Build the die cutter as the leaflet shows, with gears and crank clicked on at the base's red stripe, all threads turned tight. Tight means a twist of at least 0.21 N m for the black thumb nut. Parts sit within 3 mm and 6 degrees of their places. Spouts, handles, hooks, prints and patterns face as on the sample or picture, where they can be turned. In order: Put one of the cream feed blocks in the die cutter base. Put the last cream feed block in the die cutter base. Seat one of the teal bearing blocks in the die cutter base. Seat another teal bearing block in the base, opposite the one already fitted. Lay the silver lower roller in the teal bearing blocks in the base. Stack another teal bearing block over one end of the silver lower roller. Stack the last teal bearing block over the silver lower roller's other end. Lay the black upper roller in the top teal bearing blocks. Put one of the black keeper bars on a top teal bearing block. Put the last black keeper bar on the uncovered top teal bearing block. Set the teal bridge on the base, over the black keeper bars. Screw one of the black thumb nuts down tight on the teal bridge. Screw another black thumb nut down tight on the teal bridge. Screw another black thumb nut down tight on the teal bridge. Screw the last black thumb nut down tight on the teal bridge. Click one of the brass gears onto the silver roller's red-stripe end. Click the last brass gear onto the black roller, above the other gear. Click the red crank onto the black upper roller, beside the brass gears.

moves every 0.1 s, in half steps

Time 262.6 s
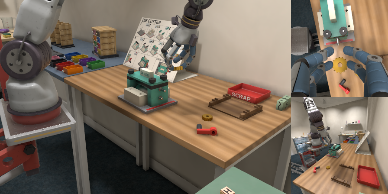C522 R526564489474592529589511544010t518485643i518511642m482523646r482479646e460459469

R498482500485562520500t500527486i500464477m500454473r500545473
R498484498483562520500t500517491i500477485m500456475r500543475
R500484498483564520500t500508496i500489494m500463482r500536482
R498484500485564520500t500502499i500497499m500472488r500527488
R498486500485562520500t500495501i500506503m500481493r500518493
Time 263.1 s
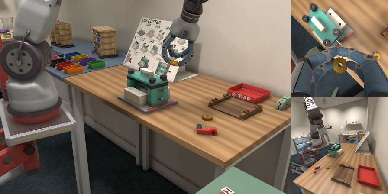C522 R526560489475592530594530485000t518491641i518503638m482522646r482479646e457457469

R498488500485562520500t500489504i500515506m500491498r500508498
R498490500483562520500t500486505i500519507m500497500r500502500
R498492498483562520500t500497502i500504502m500486496r500514496
R498492498485564520500t500513495i500483492m500471488r500528488
R498494498485564520500t500526486i500465479m500457475r500542476
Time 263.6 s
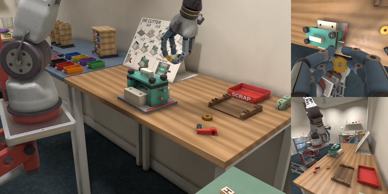C522 R525557489475592530562539432001t518489642i518506640m482523646r482479646e456457468

R498496500485562520500t500523487i500470480m500455473r500543473
R498498500485562520500t500510494i500486492m500461478r500538479
R498500498485562520500t500503499i500495499m500469486r500530487
R498504498484562522500t500497502i500504503m500478492r500521493
R498506500484564522500t500490504i500513506m500488497r500511497
